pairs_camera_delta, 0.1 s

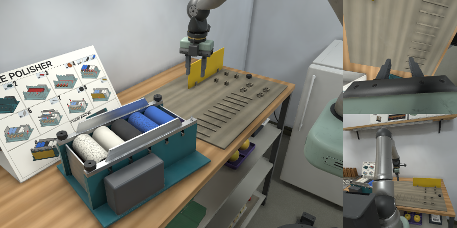R 89 -153 1059, 0 86 52, 93 19 -32, 44. Base. Camera 1408, 0 -86 -52

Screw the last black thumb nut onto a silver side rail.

position x=+25 y=-10 z=+26 rotation rx=+0.0 ry=-7.4 rz=-5.1 | base forward=+0 left=+0 turn_left=+0.0
